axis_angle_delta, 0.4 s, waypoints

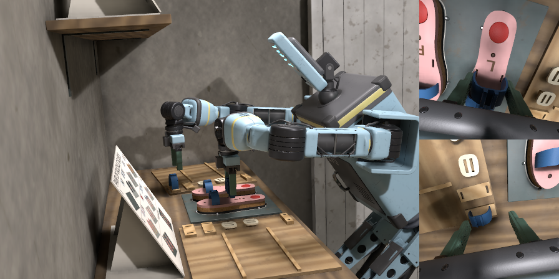R 661 -230 113, 0 1 -100, -13 99 1, 70. L 509 43 80, 0 0 -100, -1 100 0, 57. Base. Camera 793 1574 559, -14 -97 -19, -99 16 -6

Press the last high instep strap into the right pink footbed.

right position: 1.6 -2.5 -2.2; rotation: -0.75 -0.51 0.42 0.5
left position: 0.1 0.0 -0.1; rotation: 0.05 0.35 -0.94 0.6; gripper: 4.8
base: 0.0 0.0 0.0
